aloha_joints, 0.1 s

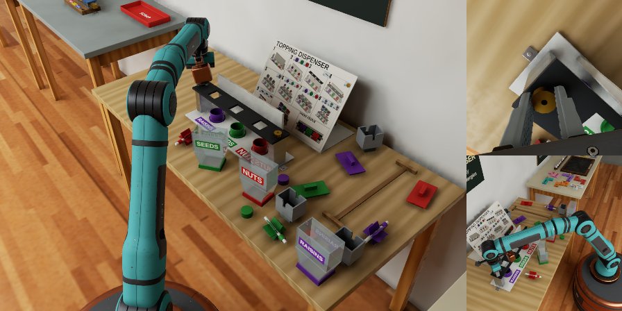R joints -47 30 68 0 83 169, 667 646 141, 0 -1 -100, 85 -52 0, 25. Base. Camera -52 -683 1000, 41 65 -64, 82 -56 -4
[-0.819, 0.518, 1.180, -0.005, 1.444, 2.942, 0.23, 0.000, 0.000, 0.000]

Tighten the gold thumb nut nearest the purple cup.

[-0.819, 0.519, 1.177, -0.005, 1.447, 2.942, 0.33, 0.000, 0.000, 0.000]
